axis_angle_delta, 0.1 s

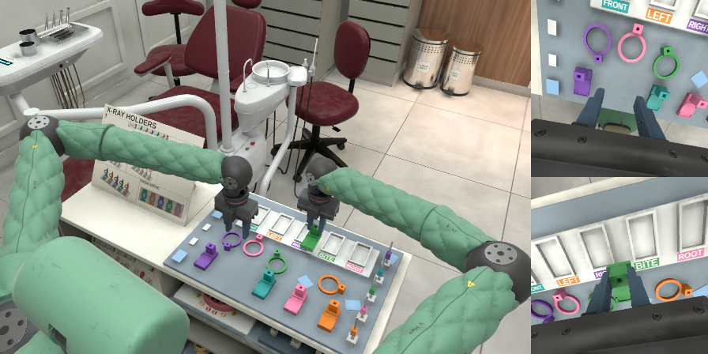R 794 -30 103, 0 0 -100, 1 -100 0, 24. L 632 142 151, 0 1 -100, -1 -100 -1, 45. Base. Camera -75 -323 1055, 68 36 -64, 48 -88 1

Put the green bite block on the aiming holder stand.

right position: 4.1 -3.6 -1.0; rotation: 0.44 0.53 0.73 0.3; gripper: 1.7
left position: -0.7 -5.3 -2.8; rotation: -0.95 -0.29 -0.15 0.3
base: 0.0 0.0 0.0
